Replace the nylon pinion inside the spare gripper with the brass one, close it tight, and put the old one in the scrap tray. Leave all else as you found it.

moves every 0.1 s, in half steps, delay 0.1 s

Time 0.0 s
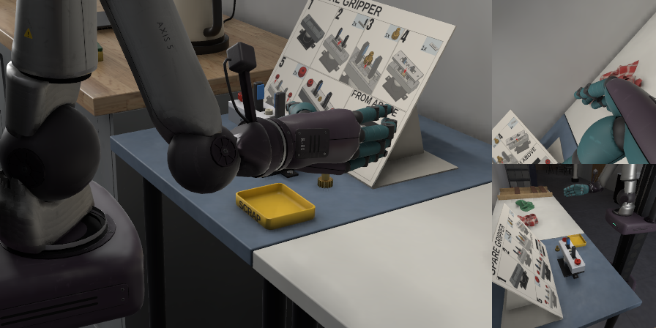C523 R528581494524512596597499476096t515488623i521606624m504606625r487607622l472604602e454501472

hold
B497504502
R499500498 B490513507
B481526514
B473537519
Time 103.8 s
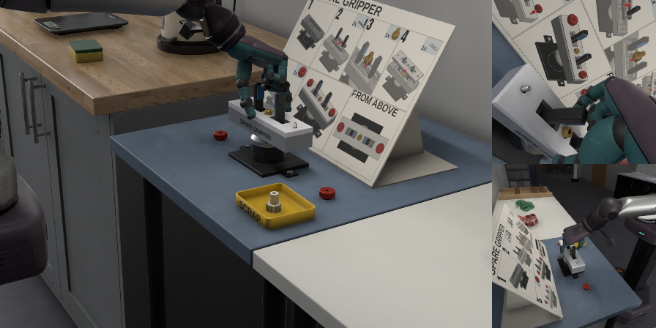C523 R510616599521592466586500551044t515506624i515586626m507544564r490542557l478541551e393557576

Rm500500506r500497504l501499506
R499492498m500500506r500499505l501500505
R499482498
R497464499500498500500t500501500
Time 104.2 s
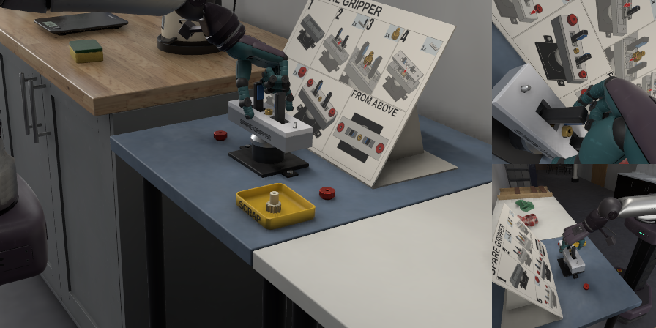C523 R510616599521592466586500551046t515505624i515588626m507543572r490539563l479540558e393557576

R493442503499494498500r500500502l500500501
R478436519496484495500
R456444546495476494500r500500501l500499501
R434474570492466493500e451486481
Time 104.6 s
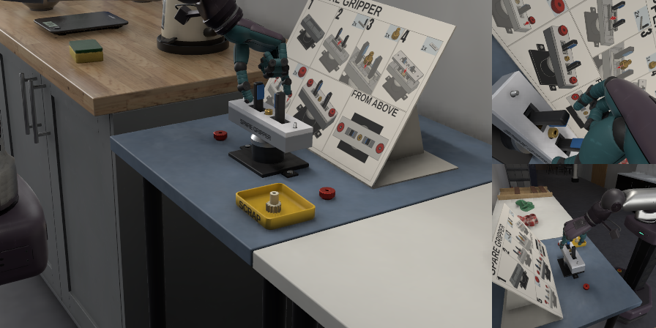C523 R509608601523591466583499556045t515506624i515588626m507543574r490540566l479539559e392554575

R424508581491460491500
R423540584491456491500
R426562580491456491500
R431576573493458490500
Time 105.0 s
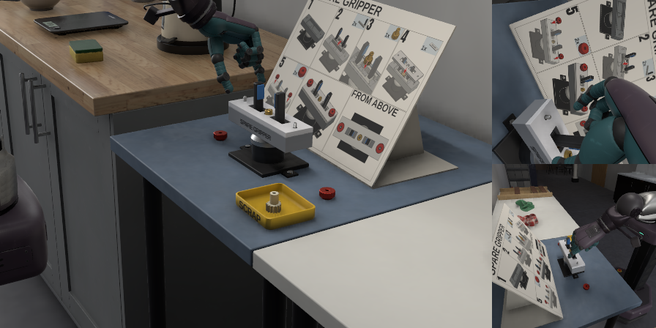C523 R498609614535588468569499572045t515506624i515588626m507543574r490540566l478539559e384553572

R437584564493462490500
R450584549494468492500e482514500
R463578533495474494500
R476564520496482497500
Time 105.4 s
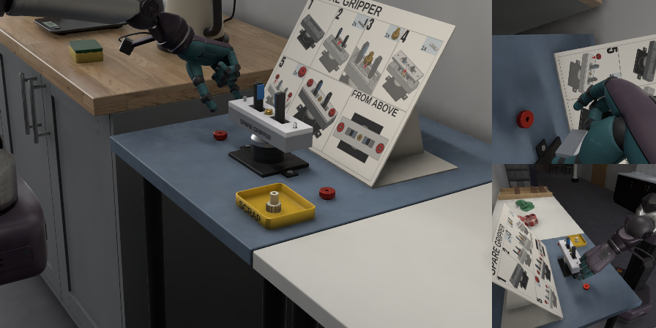C523 R489622625545585472553500585045t515506624i515588626m507543574r490540566l478539559e378557572

R486548509499488498500
R495530503
hold
hold
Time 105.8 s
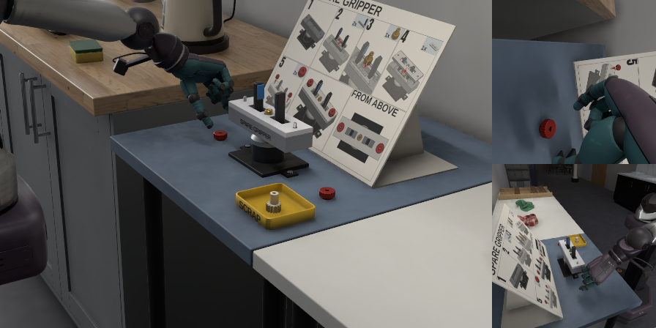C523 R487630627548584474547500588045t515506624i515588626m507543574r490540566l478539559e379557572

hold
hold
R499498498
hold
hold
R499498498
R497498499
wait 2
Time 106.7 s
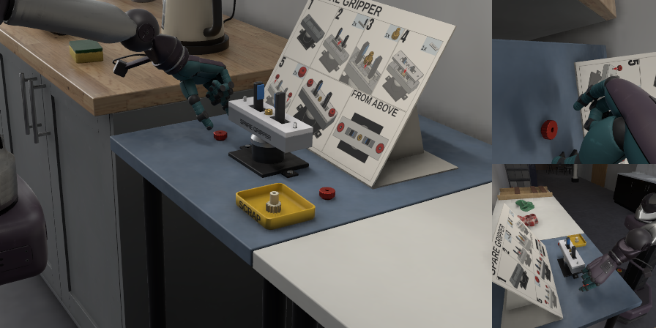C523 R487630627548584475547500588045t515506624i515588626m507543574r490540566l478539559e379557572

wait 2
R500504496t500505500i500498499
R500512496
R499518494i500497500
R499522494t500504500i500494500
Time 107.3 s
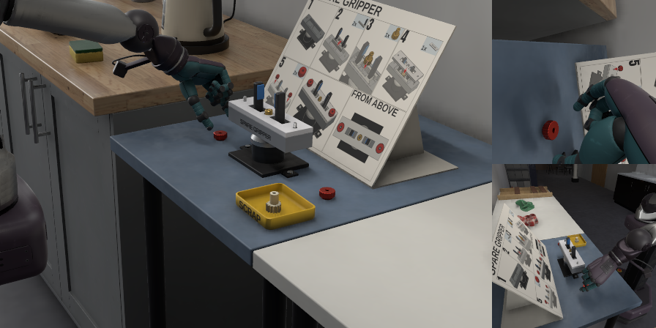C523 R487631627548584475547500588041t515509624i515586625m507543574r490540566l478539559e379558572

R500522496t500504500
R500524496i500495500
R500522496t500503500i500495500
R498518496t500503500i500495500
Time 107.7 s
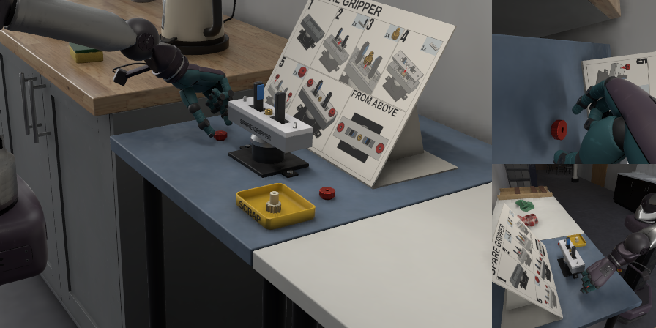C523 R487635627548584475547500588034t515513624i515580625m507543574r490540566l478539559e379559573

R498512496t500503500i500495500
Rt500504500i500495500
Rt500504500i500495500
R501498497t500504500i500495500
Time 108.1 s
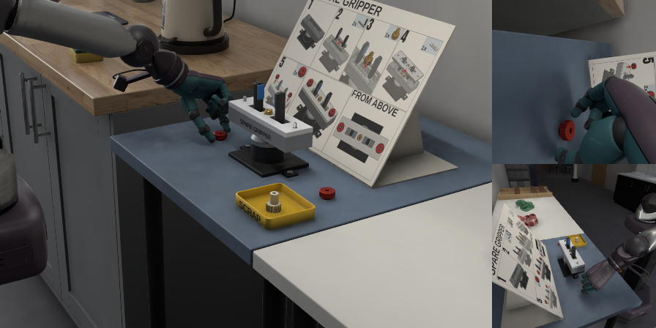C523 R486638627548584475547500588027t515517624i515574625m507543574r490540566l478539559e380560574

R501498497t500504500i500495500
Rt500504500i500495500
Rt500504500i500495500
Rt500504500i500495500
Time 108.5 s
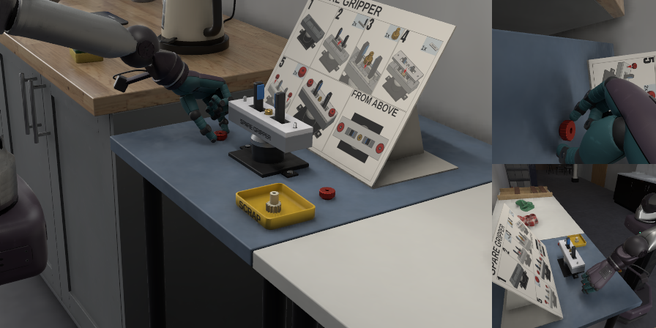C523 R487638627548584475547500588020t515521624i515568625m507543574r490540566l478539559e380560574

Rt500504500i500495500
Rt500505500i500495500
Rt500505500i501495500
Rt500504499i500496499
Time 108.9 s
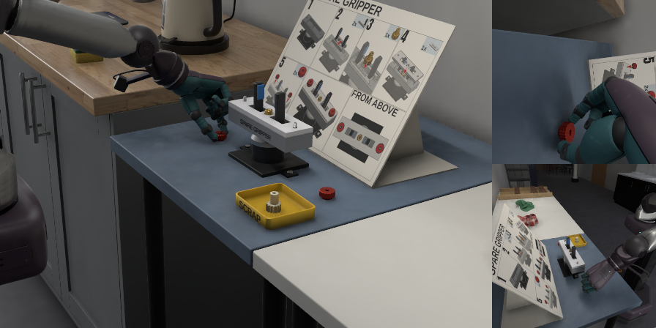C523 R487638627548584475547500588013t515525625i515564626m507543574r490540566l478539559e380560574

Rt501509498i502491497m500500498r500501498l500501498
Rt501514496i502486495m500500497r500500497l501500497
Rm500500497l501501497
Rt501516496i502486496m500500497r500500497l501501497
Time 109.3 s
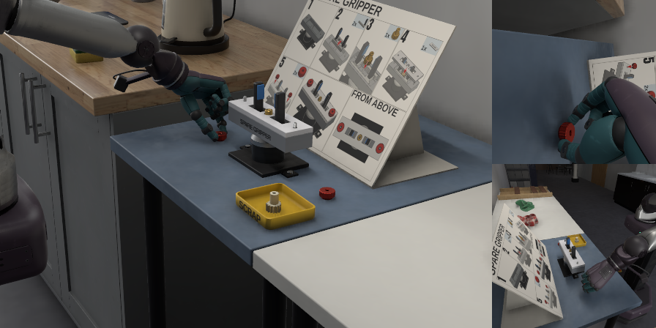C523 R487638627548584475547500588011t515527624i516562625m507544572r490540564l479539557e380560574

R499490498t501515496m500500497r500500497
R499482498m500500497l500500498
R499476498i502485495m500500497r500500497l500500498
R498476496
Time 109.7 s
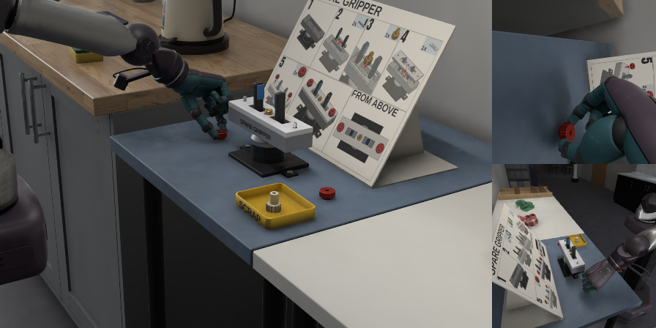C523 R487636627548584475547500588011t515527624i516562626m507544568r490540561l479540555e380560573

Rm500500497r500501497l500501498
hold
Rm500500497r500501498l500501498
hold
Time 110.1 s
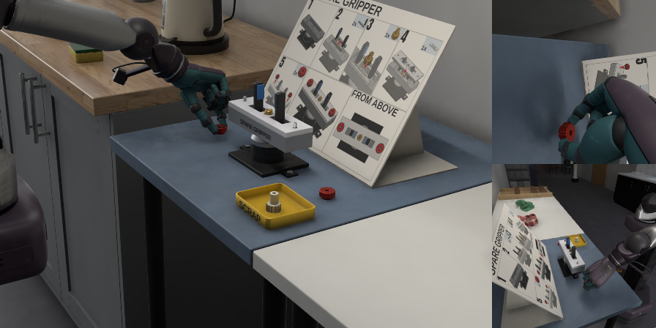C523 R486634627548584475547500588011t515527624i515562626m507544565r490541557l478541552e379559573

hold
R501486497m500501499r500501499l500501499
R501474497
R501448497500502500500e494486492
R503426496500504500500r499502499e490482489
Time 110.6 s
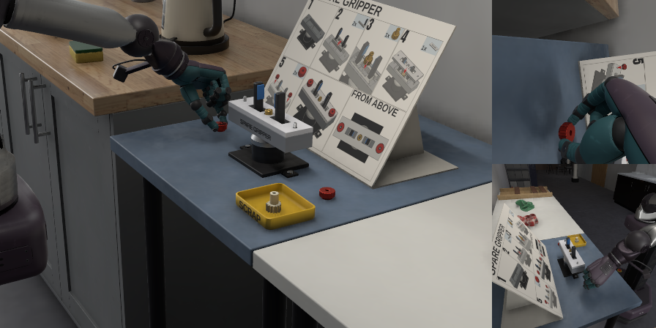C523 R487632627548584475547500588011t515527624i515562626m507545563r490542556l478542551e379558573

R509404491500508500500e492478488
R521392483499510498500e497476488
R533398473501512497500
R546416462502510499500
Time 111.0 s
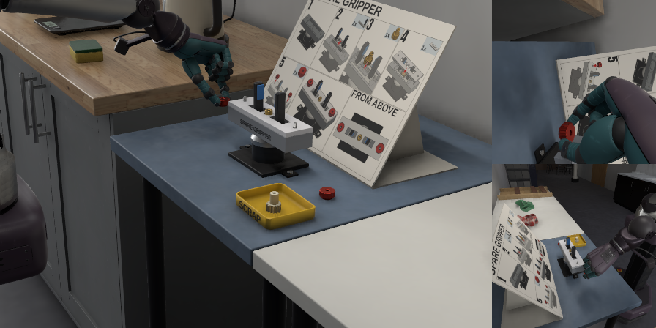C523 R488617626547584473550500586011t515527624i515562626m507545563r490543555l478542550e378555571

R552448457500508500500
R552476460500506500500
R538498468
R524506477
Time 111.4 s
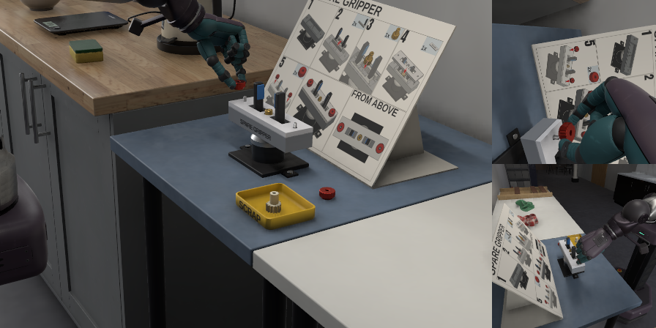C523 R496609619546584471554499584011t515527624i515562626m507545563r490543555l478542550e382550570

R514506487
hold
hold
hold
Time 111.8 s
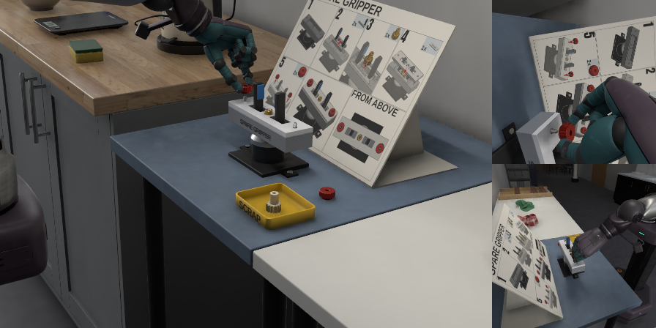C523 R499610618546584471555499584011t515527624i515562626m507545563r490543555l478542550e384550570

hold
R498500496
R496500497502502499500
R496502497
R498504496
R498508496
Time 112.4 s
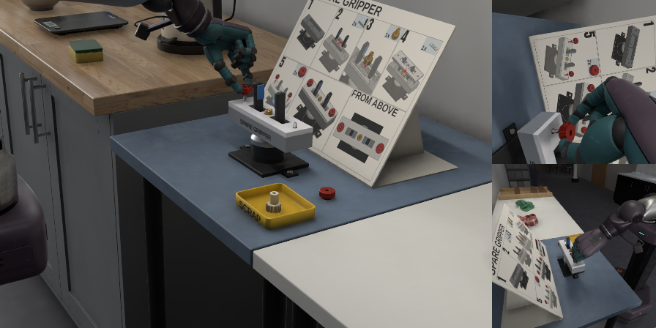C523 R499611618546584471555499583011t515527624i515562626m507545563r490543555l478542550e383550571

R498510496
R499510498
R499510498
R501508497
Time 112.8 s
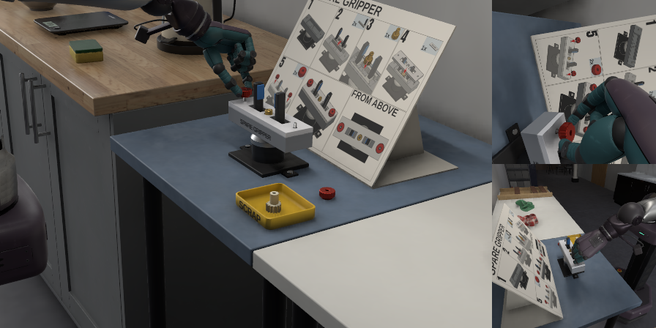C523 R498612618546584471555499583011t515527624i515562626m507545563r490543555l478542550e383551571

hold
hold
hold
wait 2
R500500496
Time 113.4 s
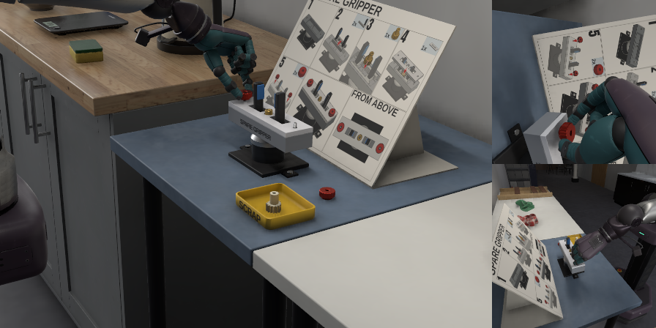C523 R499614618546584471555499583011t515527624i515562626m507545563r490543555l478542550e383551571

hold
Rt502515496
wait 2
Rt501507499i501492498
Rt499500500i500499500
Rt500498500i500502500
Rt500496500i500504500
Rt501494500i500508500m500500502r500499502l500499501
Rt500495500i500508499m500497504r501496504l501497503
Rt500499500i500505500m500498508r500499505l500498503
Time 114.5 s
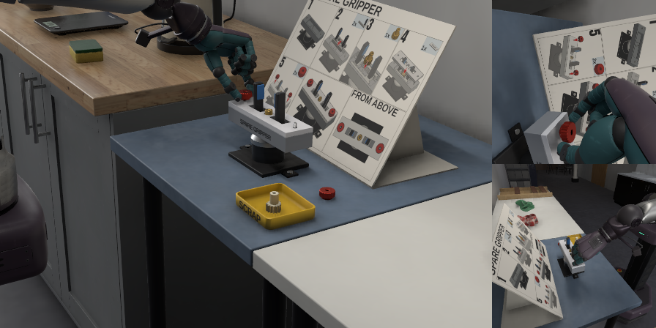C523 R499614617546584471555499583020t515522624i515569626m507545564r490543556l478542551e384551571

Rt500502500i500501500m499499507r500499504l501498506
R491496500t500502500i500499500m499501506r500500506
R480496505498500501500m499501504l501500503
R466496499m500500502r500500504l500500502
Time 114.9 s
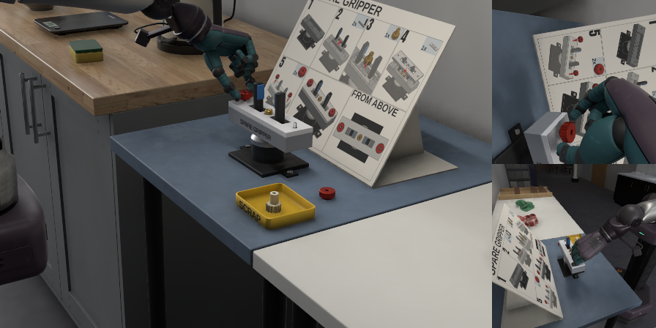C523 R498614618546584471555499583020t515522624i515571626m506543572r490540563l478539557e383551571

R457498481m500500502r500500502l500500502
R474498470498500501500e479482484
R508498476
R535498476
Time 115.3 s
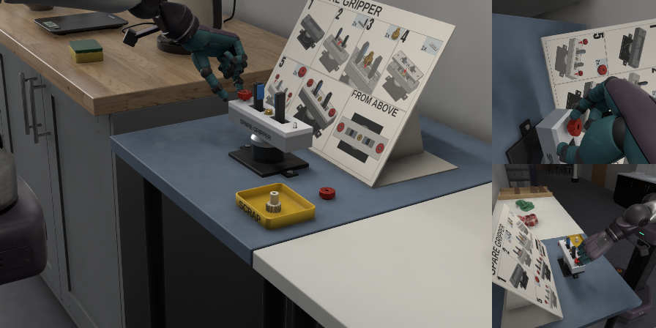C523 R493614616546584470555500583020t515522624i515572625m506543574r490540566l478539559e379551569

R545500460
R550500469i499497500
R558498510i499492499
R541498543i500490499
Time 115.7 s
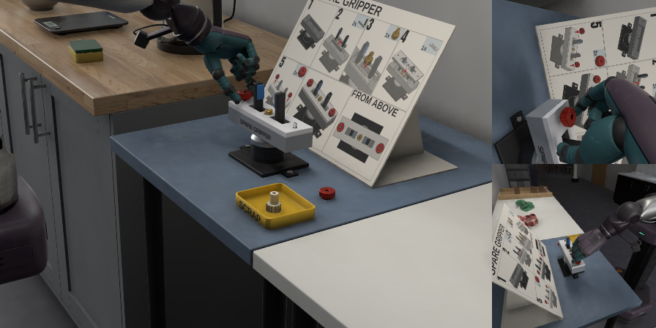C523 R500614612546584470555500583021t515522624i515575626m506543574r490540566l478539559e383547569

R501500544i500497500
R469500533i500500501
R457496536i500501500e472522502
R453498523
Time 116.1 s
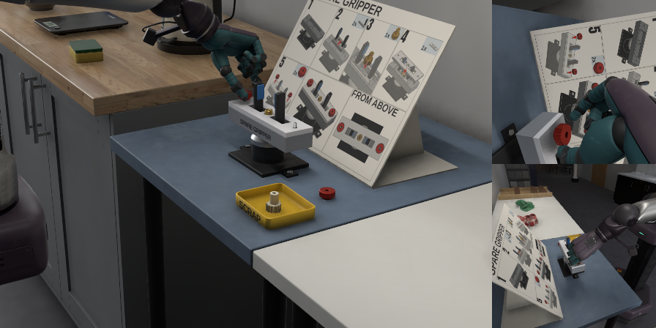C523 R501614618545584469556501583022t513520625i515570626m506543574r490540566l478539559e387552572

R448498479t503505499
R462498449t502506499
R498496450t501502500
R528498462
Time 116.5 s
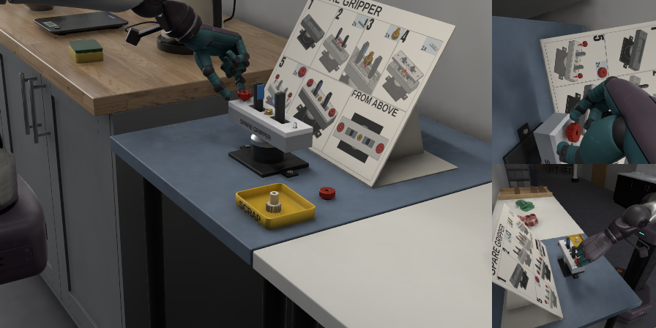C523 R493613617546584470555500583018t516524624i515570625m506543574r490540566l478539559e380552570

R542500458t499499500
R549502468
R556500511500500500500i499493499e554508520
R538500542i500491499
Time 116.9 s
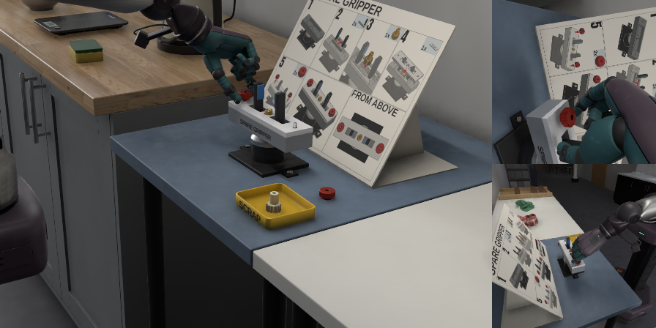C523 R500614612546584470555500583021t515523624i515574626m506543574r490540566l478539559e383548569

R501500544i500497500
R471500532i500500501
R459496535i500501500
R452496521
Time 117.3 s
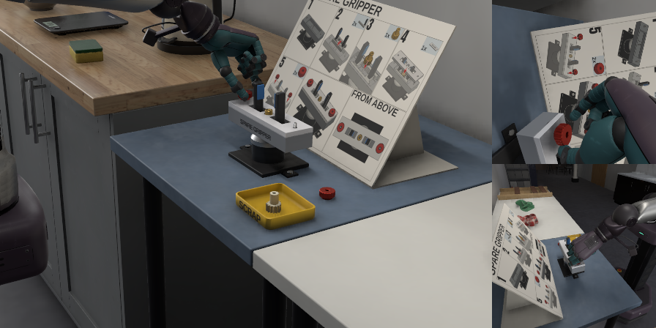C523 R501614618546584470555500584022t513520624i515571626m506543574r490540566l478539559e387551572

R446498480500498500500t503505500
R460498450t503507500
R499496452t501502500e497462479
R530498461e527468491
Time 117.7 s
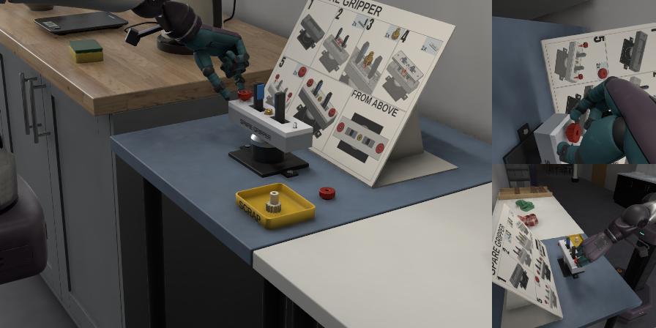C523 R493614617546584470554500584018t516524624i515571625m506543574r490540566l478539559e380551570

R542500458t499499500e537466493
R548500470500500500500e539482503
R556500511i500493500e551512522
R538498542i500491500e538532528
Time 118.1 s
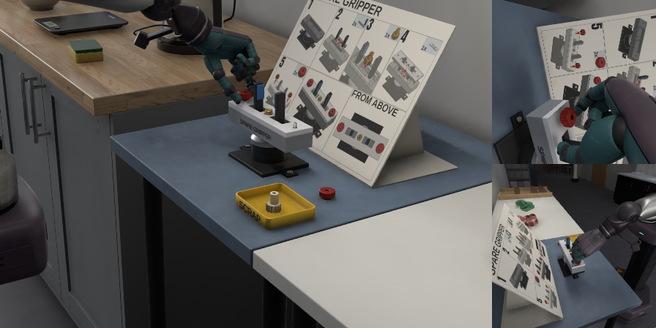C523 R500614612546584471554500584021t515523624i515575626m506543574r490540566l478539559e384545568

R500500542500498500500i500497500e504532518
R468500531e477526507
R457498536i500501500e470528506
R452498521t503502500i500501500
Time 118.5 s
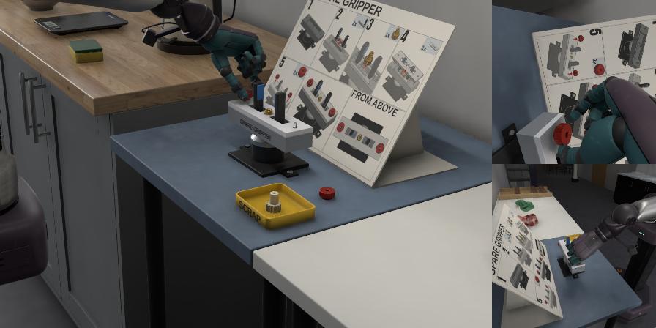C523 R501614618546584471553501585021t513520625i515570626m506543574r490540566l478539559e387549571

R448498479
R462498449500498500500t503506499
R498496450t500502500
R530498461
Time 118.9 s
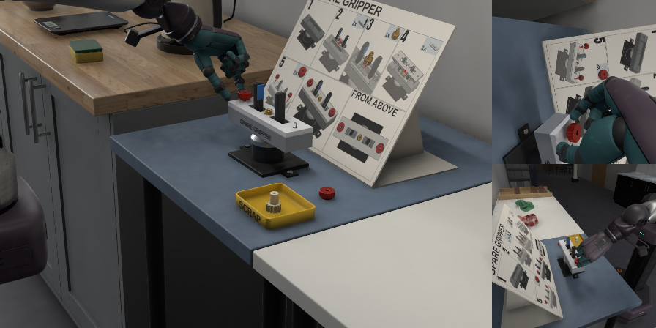C523 R493614617546584471552500585018t516523624i515571626m506543574r490540566l478539559e381549569

R542500458t499499500
R538500450
R524500457i499493499
Ri500490499
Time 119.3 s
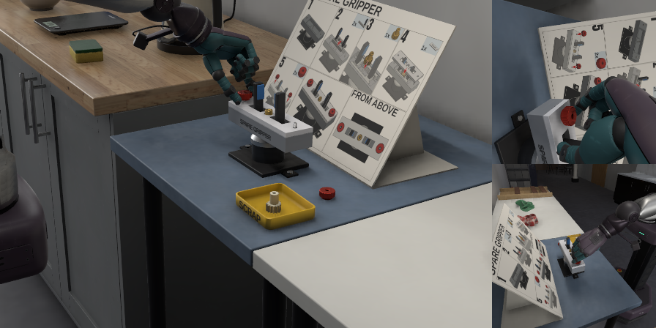C523 R499614611547584471552500585023t515523624i515578626m506543574r490540566l478539559e384544568

Ri501491499
Ri501493499
Ri501492499
R502500504e504500500
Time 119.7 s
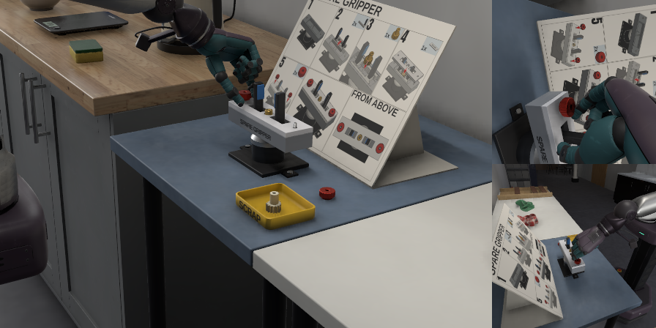C523 R500614609546584471552500585020t515523624i514572625m506543574r490540566l478539559e385543567

R519498535
R531498565502498499500i501494499
R512498561i501497499
R481498538i500502500
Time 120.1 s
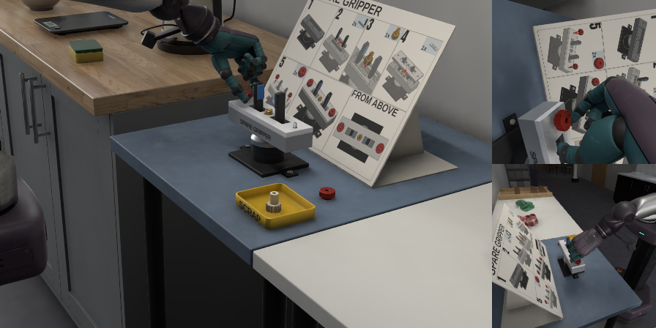C523 R503614615547584471552500585017t515523624i515566625m506543574r490540566l478539559e388546569

R461498530i500505501
R456496532
R452498501t503505500
R451500457500498500500e456468468
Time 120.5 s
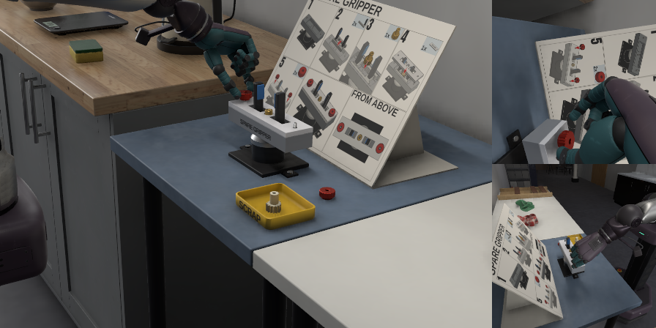C523 R498614621547584472552500586023t514519625i516570625m506543575r490540566l478539559e385550571

R480498445
R515496457t499500500
R538500464t499499500
R545500460i499499500
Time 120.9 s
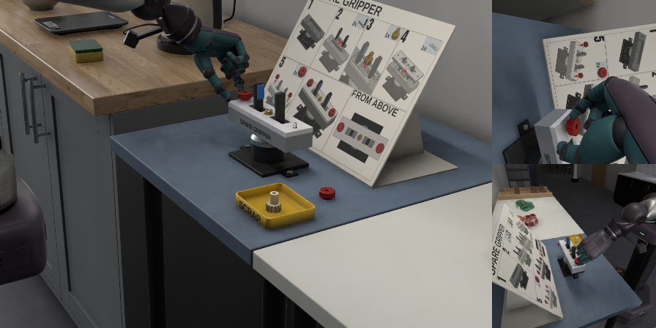C523 R495614615547584473550500586019t515524625i516572626m506543575r490540566l478539559e381546567

R553500490
R551500533500500500500i499492499
R519498549i500493499
R482500536i500498500e489522510
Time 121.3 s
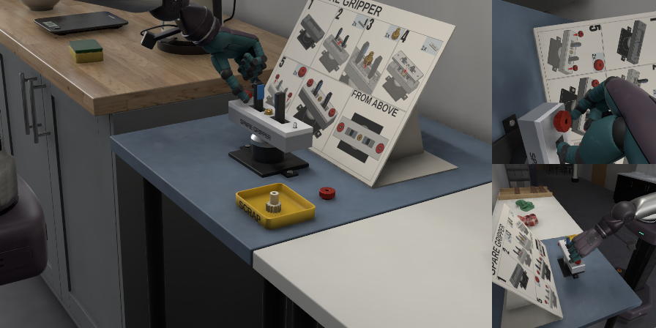C523 R503614616547584473551500586019t515523625i515571625m506543574r490540566l478539559e388545569

R458498529i500501500e472518502
R453498532i500501500e468520502
R449498500t503504499e458500487
R451498457500498500500t503506499e456470468
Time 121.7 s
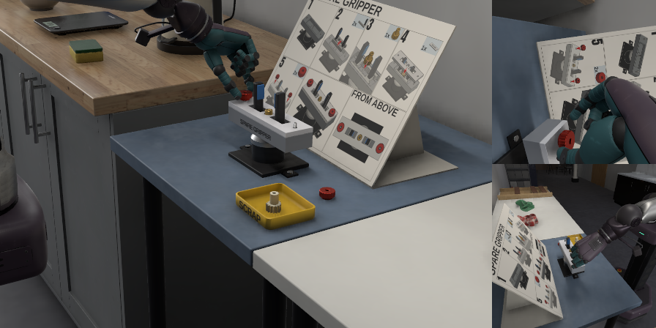C523 R498614621547584473550500586023t514519625i515571625m506543574r490540566l478539559e386549570

R482498444e482460471
R518496458e516470488
R539500466t499500500e536474496
R546500462500500500500t499499500e540474496
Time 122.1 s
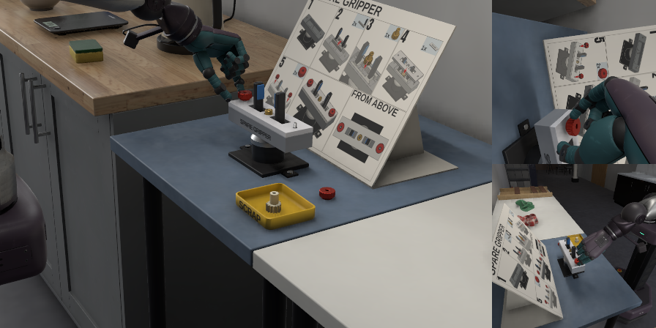C523 R494614615548584473549499587019t516523624i515572625m506543574r490540566l478539559e382544567

R553500490
R551500531500500500500i500492499
R516498548500498500500
R480500536i500499500
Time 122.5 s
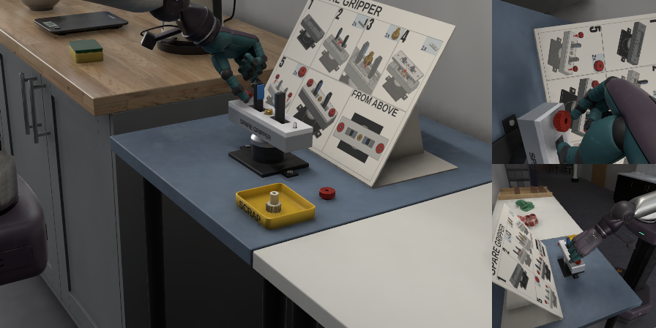C523 R503614615547584473549500587019t515523624i515571625m506543574r490540566l478539559e389543568

R458498529
R453498532
R451498499t503504500
R452498456500498500500t503506500e459466466
